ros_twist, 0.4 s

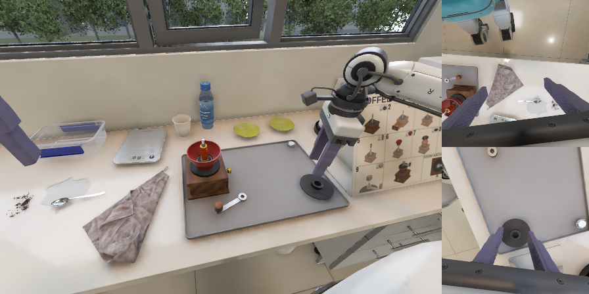R 357 -428 112, 0 0 -100, 79 -61 0, 54. L 380 179 331, 0 0 -100, 0 100 0, 128. Base. Camera 148 -35 466, 70 -31 -64, -41 -91 0

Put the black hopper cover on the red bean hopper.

right_twist: {linear: {x: -0.033, y: -0.059, z: -0.079}, angular: {x: 0.01, y: 0.00, z: 0.19}}
right_gripper: {position: 0.054}
left_twist: {linear: {x: 0.000, y: 0.000, z: 0.000}, angular: {x: 0.00, y: 0.00, z: 0.00}}
left_gripper: {position: 0.128}
cmd_vel: {linear: {x: 0.000, y: 0.000}, angular: {z: 0.000}}
